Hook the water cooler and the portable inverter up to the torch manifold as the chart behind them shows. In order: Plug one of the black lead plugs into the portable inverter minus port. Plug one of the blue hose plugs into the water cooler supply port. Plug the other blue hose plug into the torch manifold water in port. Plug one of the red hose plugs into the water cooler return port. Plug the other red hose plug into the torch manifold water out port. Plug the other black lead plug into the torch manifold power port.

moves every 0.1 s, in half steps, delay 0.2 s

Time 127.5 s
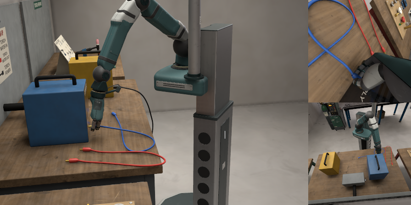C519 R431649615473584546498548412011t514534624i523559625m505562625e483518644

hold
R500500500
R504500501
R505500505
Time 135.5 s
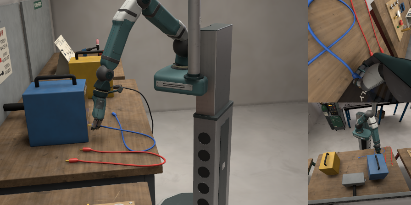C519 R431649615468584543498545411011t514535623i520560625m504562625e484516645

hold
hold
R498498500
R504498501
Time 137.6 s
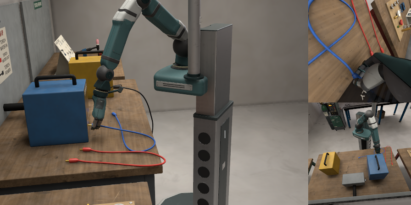C519 R432650616467584543498545411011t513535623i520560625m504562625e484517644

R496500499
R494500499
R492500499
R490498498
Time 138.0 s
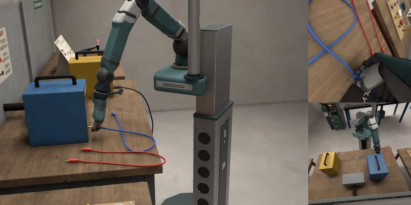C519 R431651615467584543498545411011t513535623i520560625m504561625e483517644

hold
hold
hold
R498500500
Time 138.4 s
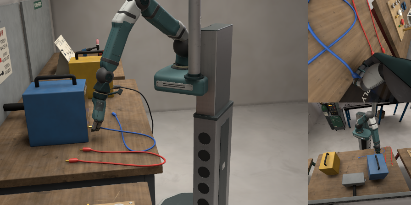C519 R431651615468584544498546411011t514535623i520560625m504561625e483518644

R504498501
R504486501
R504478499
R502482500
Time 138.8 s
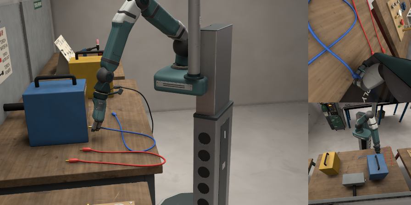C519 R431650615467584543498545411011t513535623i520560625m504562625e484517645

R500494500
R496498501
R494500501
R492498499
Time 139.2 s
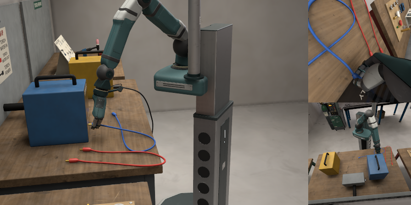C519 R431648615467584543498545411011t513535623i520560625m504562625e485515645

R490498498
hold
hold
R498500500
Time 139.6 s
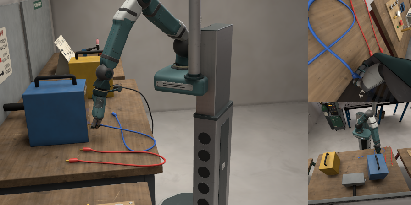C519 R431648615468584544498546411011t514535623i520560625m504561625e484516645

R506500501
R509508503
R510514502
hold
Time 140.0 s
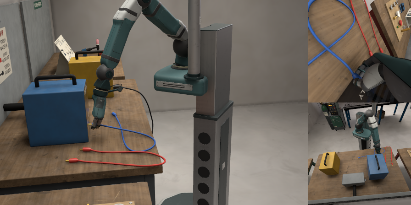C519 R432649615467584543498545411011t513535623i520560625m504562625e485515645

R504504499
hold
hold
R496500501500498500500
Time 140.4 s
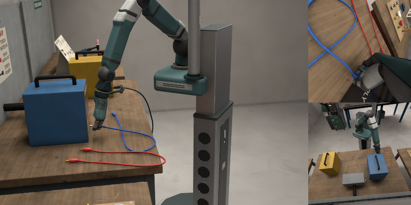C519 R433650615467584543498545411011t513535623i520560625m504562625e484516645

R492500501502496500500
R492500501
R494500501
R496500501
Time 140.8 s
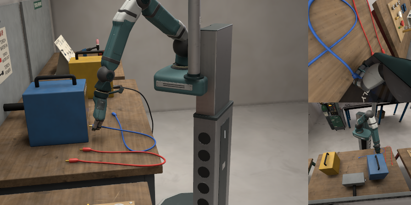C519 R432650615467584543500546411011t513535623i520560625m504562625e484517645

R496500499
R494498499
R492498499
hold
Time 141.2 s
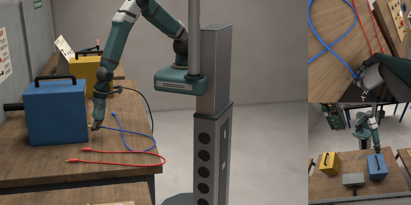C519 R430650615467584544499546411011t513535623i520560625m504562625e483517644

hold
R498498498
hold
R498498498500500500500
R491498497501504496500
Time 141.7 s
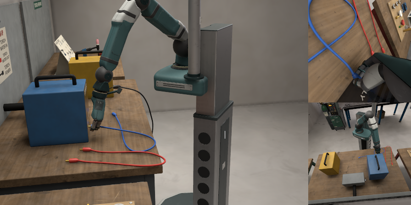C519 R430650615467584544499546411011t513535623i520560625m504562625e483517644

R485498494503506493500
R481498493
R481498495
hold
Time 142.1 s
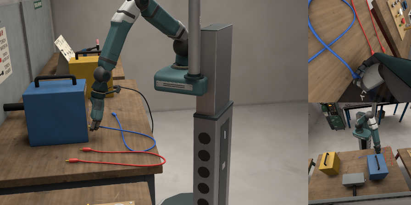C519 R429650615471584546499547412011t514535623i520560625m504561625e482518644

R488498498
hold
hold
R494498499498502502500t500513495i500491497m500494497
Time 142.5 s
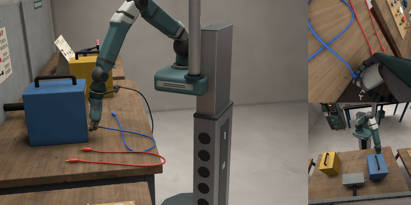C519 R429650615471584546499548412011t515535623i520560625m504561625e482519644

R498498498t500499500i500499500m500499500
Rt500498500i500502500m500502500
R500500500t500498500i500503500m500503500
R502500502500502500500m500502500
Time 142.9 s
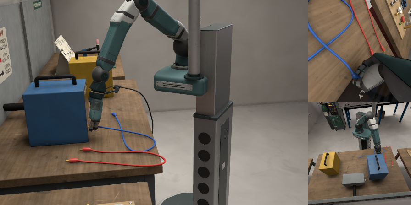C519 R428650615471584546498547412015t515532624i521561625m504562625e482518644

R506500501500504498500
R512498502499508496500m500499500
R519498503499512494500t500503501i500496500m500496500
R521498503499512494500t500502501
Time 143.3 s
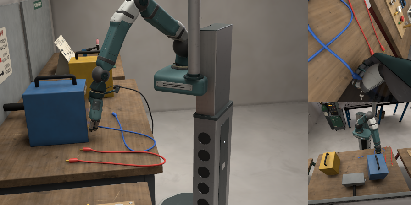C519 R430650615474585546496547412017t515531623i521563625m504564625e482518644

R519500503499510496500t500503501i500495500m500501500
Rt500504500i500495500
Rt500505500i500495500
R498498500t500505500i500495500
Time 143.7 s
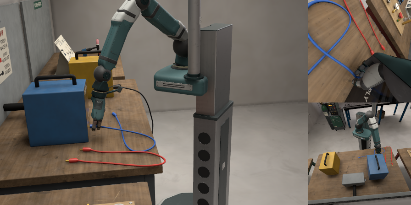C519 R433649615479586547491546412011t515534625i521558626m504564625e483517644

R496498499t499500500i500494500
R494498499t500500499i500493499
R494500499i500491498
R492500499t500511497i499492497m500498499
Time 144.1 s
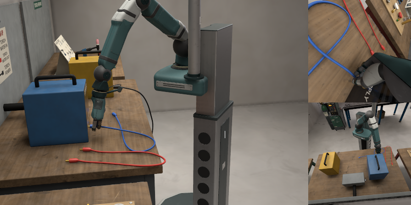C519 R433649615479586547491547412010t516534625i521553626m504564625e483517644

R490498500t501521493i498487494m500494498
R488498500t501522493
R483498497t501517494i499488495m500498499
R479498495t500511497i500491497m500501500
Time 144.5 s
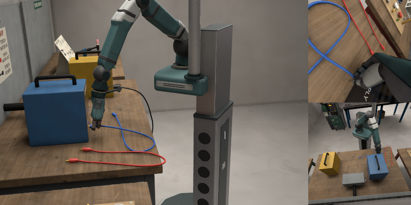C519 R433649615480586548491547412006t515536625i521554626m504561624e483517644

R477500495t500509498i500493498
R479500495
hold
R486502498
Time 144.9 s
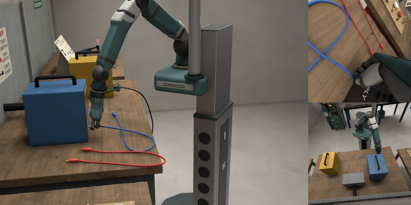C519 R431649615480585548491547412008t520535625i522554627m504562624e483518644

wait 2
R489502496
R491500493
R489500494
hold
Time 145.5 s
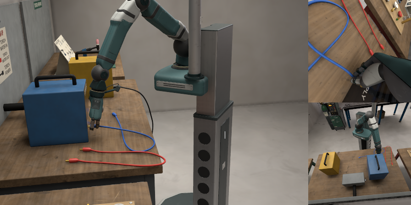C519 R431648615480586548491547412008t520534626i522553626m504562624e483518644

R487502496
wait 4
R485502496
R483502495
R483502495
